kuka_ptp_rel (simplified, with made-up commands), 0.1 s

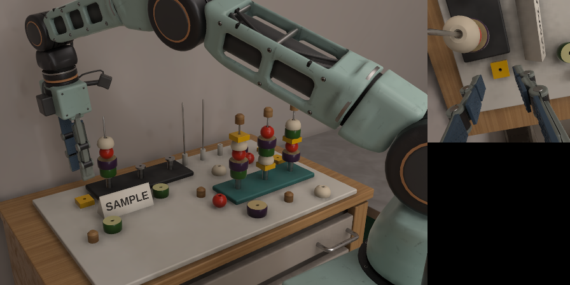R joints -27 62 -15 45 7 75 102, 663 226 104, 1 -10 -99, -99 -11 0, 45. Torso joints 435. Base. Camera -242 476 517, 78 -50 -37, -54 -84 0

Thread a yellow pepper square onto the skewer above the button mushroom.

PTP_REL {A1 -0.11, A2 1.03, A3 -0.01, A4 0.22, A5 0.16, A6 -1.11, A7 0.67}
